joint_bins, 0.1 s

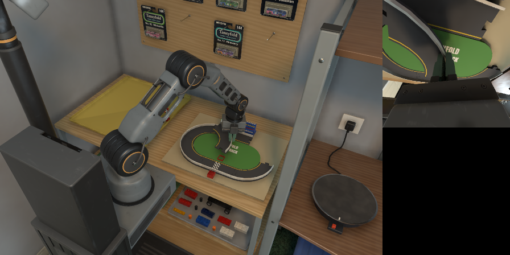R joints 21 45 94 1 41 -48, 520 -177 73, 0 1 -100, 44 -90 -1, 4. Torso joints 512. Base. Camera -428 -508 975, 66 37 -65, 49 -87 0

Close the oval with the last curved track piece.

136 137 109 129 138 113 10 128 128 128 128
